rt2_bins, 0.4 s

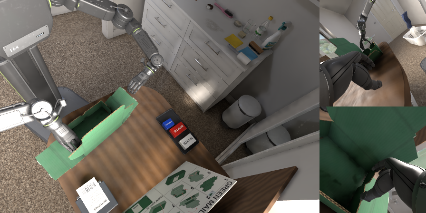R 491 -172 77, 5 0 -100, 100 -7 5, 71, tips 14 -2 104, 18 80 105, 4 84 105, -11 81 102, -23 80 90. L 511 225 48, -5 -41 -91, 12 90 -41, 42, tips 13 -12 104, 17 -67 105, 4 -66 105, -11 -67 103, -23 -69 92. Base. Camera 797 -266 888, -11 51 -86, 82 54 22

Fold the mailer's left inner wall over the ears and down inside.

0 128 128 128 128 128 128 20 127 129 129 128 128 128 127 126 128 128 128 128 128 128 128 126 109 140 128 128 128 121 128 128 128 128 128 128 128 128 128 128 128 128 128 128 128 128 128 128
